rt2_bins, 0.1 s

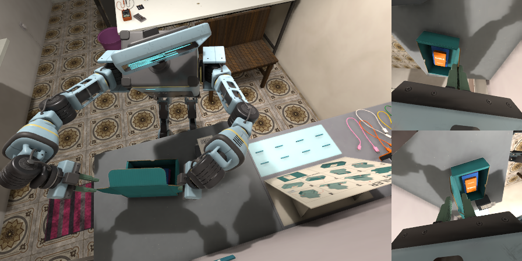R 647 -197 216, -3 47 -88, -100 -1 3, 24. L 643 115 186, 0 -45 -89, 100 1 0, 2. Base. Camera 788 196 862, -49 -4 -87, -2 100 -4

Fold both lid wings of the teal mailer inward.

0 128 132 120 128 128 129 198 128 128 128 128 128 128 255 128 128 128
